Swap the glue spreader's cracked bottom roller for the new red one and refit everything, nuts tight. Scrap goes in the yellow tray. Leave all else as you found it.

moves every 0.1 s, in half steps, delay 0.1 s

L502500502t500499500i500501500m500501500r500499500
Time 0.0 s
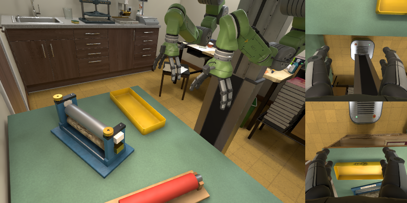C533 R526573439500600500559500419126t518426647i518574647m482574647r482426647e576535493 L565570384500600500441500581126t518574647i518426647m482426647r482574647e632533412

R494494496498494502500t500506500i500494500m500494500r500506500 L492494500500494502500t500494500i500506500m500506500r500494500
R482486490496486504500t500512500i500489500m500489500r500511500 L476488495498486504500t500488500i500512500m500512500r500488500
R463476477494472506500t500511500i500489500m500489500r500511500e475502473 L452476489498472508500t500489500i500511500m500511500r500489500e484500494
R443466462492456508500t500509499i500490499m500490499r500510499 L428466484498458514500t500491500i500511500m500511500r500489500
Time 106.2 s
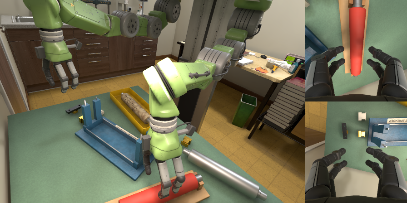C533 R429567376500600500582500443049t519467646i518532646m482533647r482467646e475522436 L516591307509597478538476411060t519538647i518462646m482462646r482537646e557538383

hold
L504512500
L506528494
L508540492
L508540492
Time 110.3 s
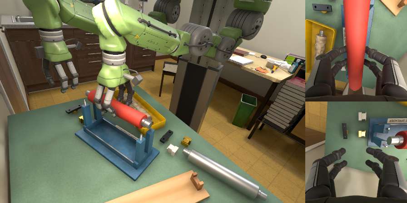C533 R429567376500600500582500443049t519467646i518532646m482533647r482467646e475522436 L479573353501600499444500417036t519525645i518473646m482473646r482525645e541523398

L506504502
hold
hold
hold
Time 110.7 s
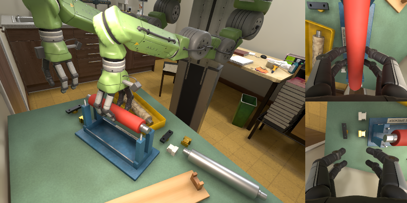C533 R429567376500600500582500443049t519467646i518532646m482533647r482467646e475522436 L479576353500600500442500418036t519525645i518473646m482473646r482525645e541525398

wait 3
L506494502
hold
L506494502
hold
hold
L506502502
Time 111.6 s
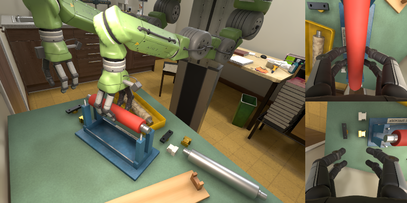C533 R429567376500600500582500443049t519467646i518532646m482533647r482467646e475522436 L479576353500600500442500418036t519525645i518473646m482473646r482525645e541526398

L506512502
L506516502
L506512502500502500500i500549470r500454474
L504508500
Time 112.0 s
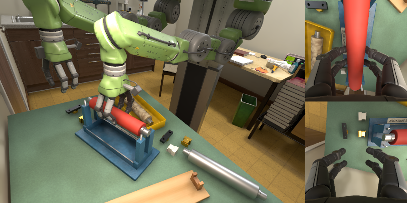C533 R429567376500600500582500443049t519467646i518532646m482533647r482467646e475522436 L479579353500600500442500418036t519525645i518473646m482473646r482525645e542527398

L504506502
L504502502
hold
hold
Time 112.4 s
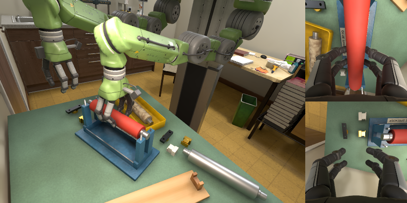C533 R429567376500600500582500443049t519467646i518532646m482533647r482467646e475522436 L479582353500600500442500419036t519525645i518473646m482473646r482525645e542529398

hold
L506510504
L506528504
L504542504
L504546502
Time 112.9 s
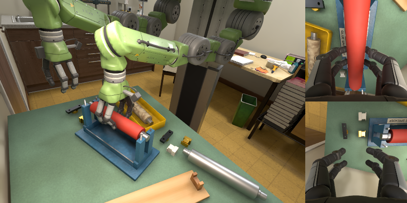C533 R429567376500600500582500443049t519467646i518532646m482533647r482467646e475522436 L479584353500600500442500419036t519525645i518473646m482473646r482525645e542531398

L506548502
L506546502
L504540502
L504530502
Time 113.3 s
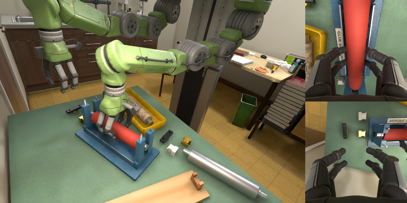C533 R429567376500600500582500443049t519467646i518532646m482533647r482467646e475522436 L479596353501600500442500419036t519525645i518473646m482473646r482525645e542537399

L504514502
hold
hold
Rt500502500i500497500m500497500r500503500 L504498504t499474489i500540480m500540481r500463483
